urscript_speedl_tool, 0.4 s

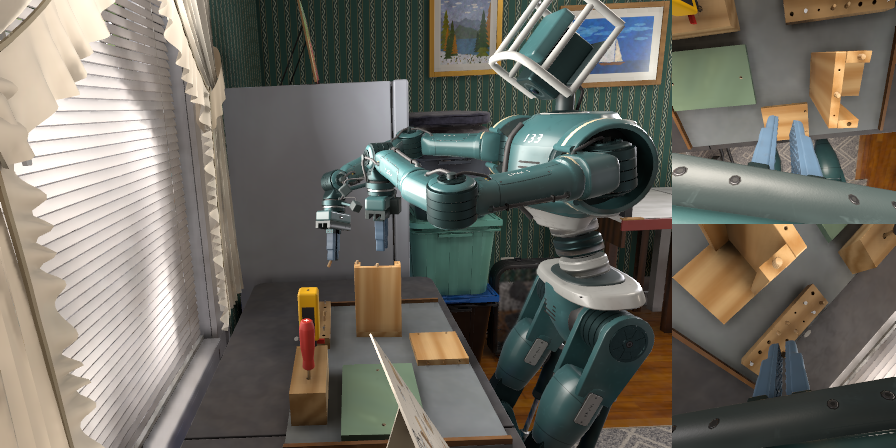R -25 398 1283, -6 94 -32, -51 -31 -80, 6. L 95 320 1112, 0 100 0, 34 0 94, 15. Base. Camera 1351, -1 23 97, 100 4 0

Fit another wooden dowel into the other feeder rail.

speedl(in_tool([0.055, -0.021, -0.075, 0.12, 0.02, -1.40]), a=5) # right
rq_move(255) # right
speedl(in_tool([0.000, 0.000, 0.000, 0.00, 0.00, 0.00]), a=5) # left
rq_move(220) # left
set_base([0.000, 0.000, 0.000])
